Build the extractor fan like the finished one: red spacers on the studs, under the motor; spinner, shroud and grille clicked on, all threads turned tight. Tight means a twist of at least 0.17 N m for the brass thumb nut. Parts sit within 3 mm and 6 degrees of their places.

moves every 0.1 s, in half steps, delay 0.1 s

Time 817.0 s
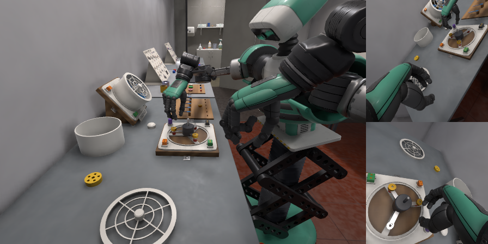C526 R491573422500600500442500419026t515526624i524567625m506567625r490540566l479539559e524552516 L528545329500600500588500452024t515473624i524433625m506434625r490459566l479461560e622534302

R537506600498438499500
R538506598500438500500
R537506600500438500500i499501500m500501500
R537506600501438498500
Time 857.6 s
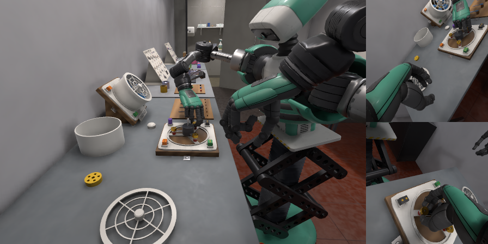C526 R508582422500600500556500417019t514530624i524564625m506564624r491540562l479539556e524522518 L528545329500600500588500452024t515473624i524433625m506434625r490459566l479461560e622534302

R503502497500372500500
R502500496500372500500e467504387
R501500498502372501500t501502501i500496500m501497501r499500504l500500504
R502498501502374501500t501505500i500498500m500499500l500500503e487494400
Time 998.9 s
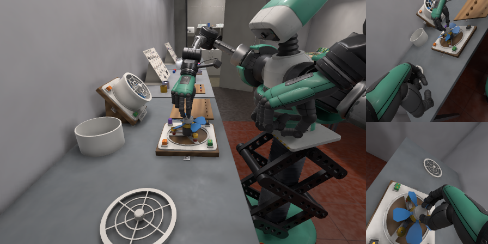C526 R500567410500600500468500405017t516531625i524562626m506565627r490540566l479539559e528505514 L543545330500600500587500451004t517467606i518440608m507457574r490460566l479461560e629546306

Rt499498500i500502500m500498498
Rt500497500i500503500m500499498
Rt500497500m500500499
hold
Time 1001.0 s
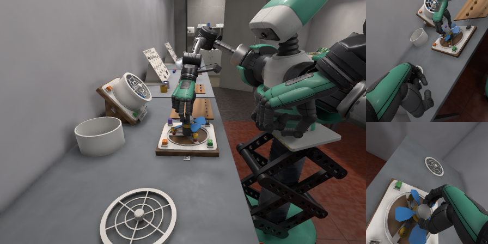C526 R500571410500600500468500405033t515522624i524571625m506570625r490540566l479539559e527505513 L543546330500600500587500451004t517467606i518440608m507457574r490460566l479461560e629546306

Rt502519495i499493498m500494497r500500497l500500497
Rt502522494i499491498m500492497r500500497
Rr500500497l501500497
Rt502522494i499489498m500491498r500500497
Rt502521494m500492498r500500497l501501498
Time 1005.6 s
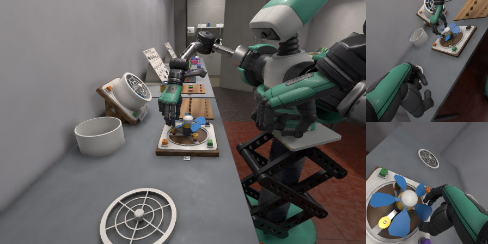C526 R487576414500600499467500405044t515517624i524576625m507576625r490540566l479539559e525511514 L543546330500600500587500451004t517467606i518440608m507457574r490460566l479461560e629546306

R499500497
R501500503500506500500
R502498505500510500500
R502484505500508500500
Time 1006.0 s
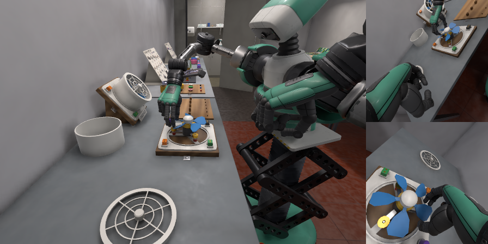C526 R487576414500600500468500405044t515517624i524576625m507576625r490540566l479539559e524512514 L543546330500600500587500451004t517467606i518440608m507457574r490460566l479461560e629546306

R501470503
R500464500e508482501
R500466500
R500478500
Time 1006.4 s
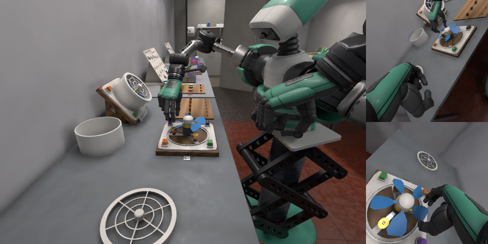C526 R487571414500600500466500406044t515517624i524576625m507576625r490540566l479539559e526509514 L543546330500600500587500451004t517467606i518440608m507457574r490460566l479461560e629546306

hold
R500500500
hold
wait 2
R499496502500504500500
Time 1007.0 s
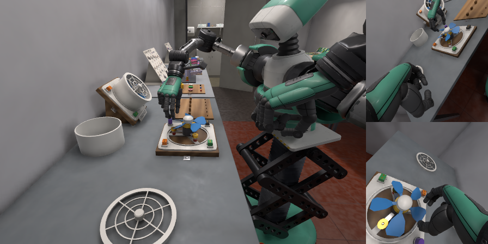C526 R487569414500600500466500406044t515517624i524576625m507576625r490540566l479539559e526508514 L543546330500600500587500451004t517467606i518440608m507457574r490460566l479461560e629546306

R501496503500508500500
R502508505500514500500
R501522507500518500500
R500528504
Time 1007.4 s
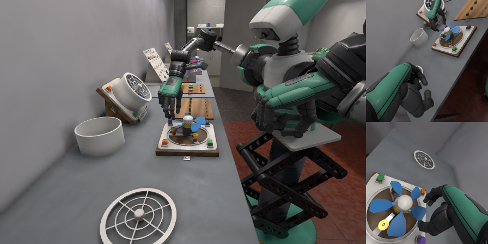C526 R487570415500600500459500409044t515517624i524576625m507576625r490540566l479539559e527507515 L543546330500600500587500451004t517467606i518440608m507457574r490460566l479461560e629546306

R499526502
R500524500
R500522500
R500514496500494500500
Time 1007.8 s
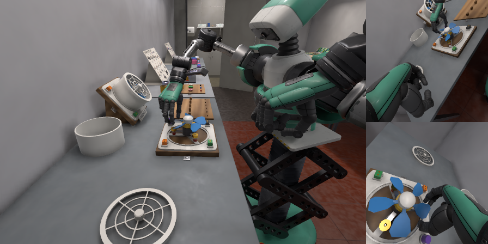C526 R487575415500600500456500410044t515517624i524576625m507576625r490540566l479539559e527507515 L543546330500600500587500451004t517467606i518440608m507457574r490460566l479461560e629546306

R499504493500486500500
R497500492499482502500
R497500492500484500500e492510492
R498500495500490500500
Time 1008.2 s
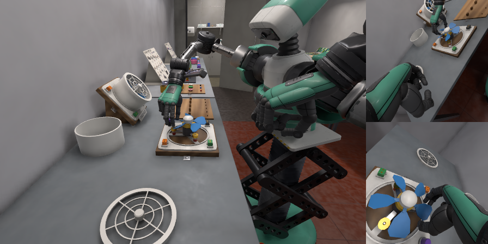C526 R487576414500600499465499406044t515517624i524576625m507576625r490540566l479539559e525510514 L543546330500600500587500451004t517467606i518440608m507457574r490460566l479461560e629546306

hold
R501498503500504500500
R502496505500510500500
R502484505500508500500
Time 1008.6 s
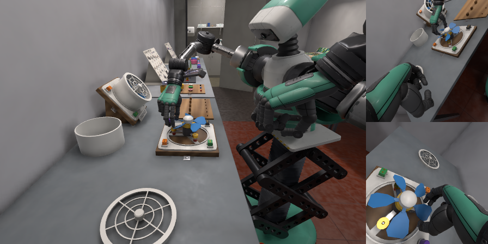C526 R487576414500600500466500406044t515517624i524576625m507576625r490540566l479539559e525511513 L543546330500600500587500451004t517467606i518440608m507457574r490460566l479461560e629546306

R501472503500504500500
R500464500
R500466500
R500478500
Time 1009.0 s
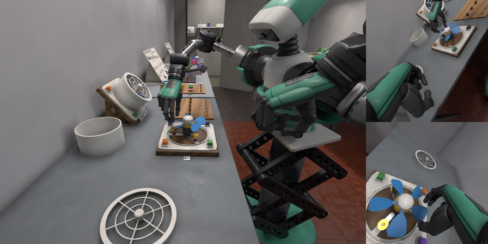C526 R487571414500600500463500407044t515517624i524576625m507576625r490540566l479539559e526508514 L543546330500600500587500451004t517467606i518440608m507457574r490460566l479461560e629546306

hold
hold
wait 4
R500502500
hold
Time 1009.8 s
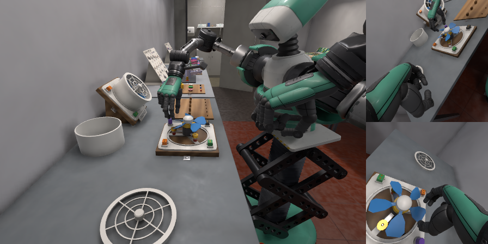C526 R487569414500600500463500407044t515517624i524576625m507576625r490540566l479539559e527508514 L543546330500600500587500451004t517467606i518440608m507457574r490460566l479461560e629546306

hold
hold
R501496503500504500500
R501494503500508500500e506486500
R500506504500514500500e509480499
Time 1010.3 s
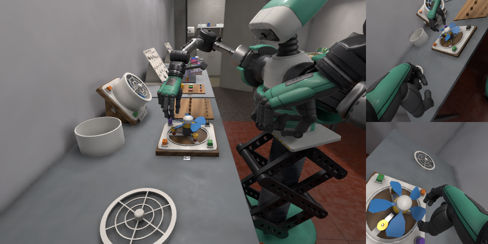C526 R487569415500600500461500408044t515517624i524576625m507576625r490540566l479539559e527508514 L543546330500600500587500451004t517467606i518440608m507457574r490460566l479461560e629546306

R502522505500516500500
R502530505500512500500
R499526502
R500524500
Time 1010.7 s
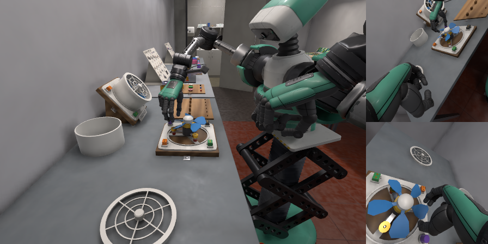C526 R487573416500600500453500412044t515517624i524576625m507576625r490540566l479539559e528505514 L543546330500600500587500451004t517467606i518440608m507457574r490460566l479461560e629546306

R500522500500498500500
R499514497500492500500
R496504494500486500500
R497500492500482500500
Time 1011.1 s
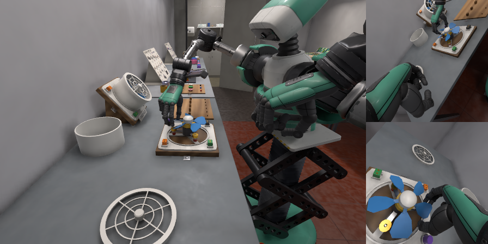C526 R487576415500600500457500410044t515517624i524576625m507576625r490540566l479539559e527507514 L543546330500600500587500451004t517467606i518440608m507457574r490460566l479461560e629546306

R499500493500484500500
R500500494500490500500
R499498497
R501498503500504500500
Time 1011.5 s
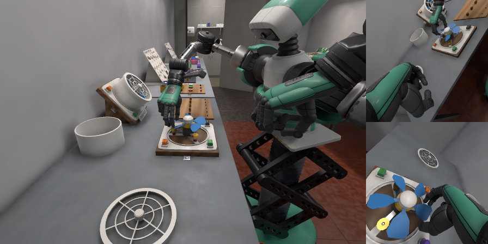C526 R487577414500600500465500406044t515517624i524576625m507576625r490540566l479539559e525510513 L543546330500600500587500451004t517467606i518440608m507457574r490460566l479461560e629546306

R502496505500510500500
R502486505e509482504
R499472502500504500500
R500464500
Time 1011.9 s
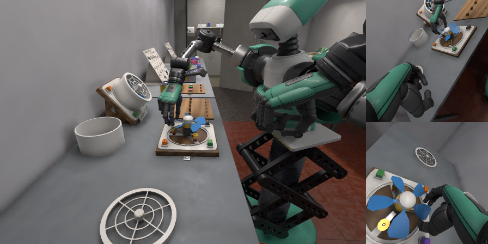C526 R487574415500600500461500408044t515517624i524576625m507576625r490540566l479539559e526508513 L543545330500600500587500451004t517467606i518440608m507457574r490460566l479461560e629546306

R500466500
R500478500
hold
hold
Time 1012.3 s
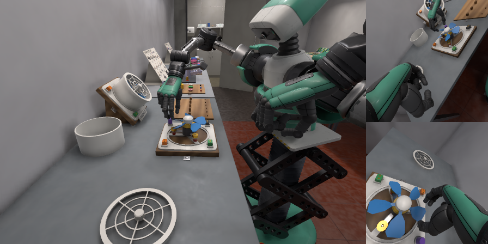C526 R487569415500600500461500408044t515517624i524576625m507576625r490540566l479539559e527507514 L543546330500600500587500451004t517467606i518440608m507457574r490460566l479461560e629546306

hold
R500496500500504500500
R501496503500508500500
R502508505500514500500
R501522507500516500500
